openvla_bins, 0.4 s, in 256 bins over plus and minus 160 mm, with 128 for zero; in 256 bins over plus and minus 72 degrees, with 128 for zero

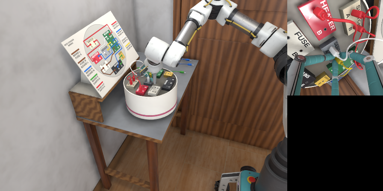R 37 -93 1148, -4 29 96, -20 -94 28, 7, tips 0 -7 198, 9 6 199, -10 6 200. Base. Camera 1553, -7 -79 -61

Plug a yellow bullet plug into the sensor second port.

128 127 127 128 128 128 14 128 120 128 132 129 128 126 129 128 128 128 128
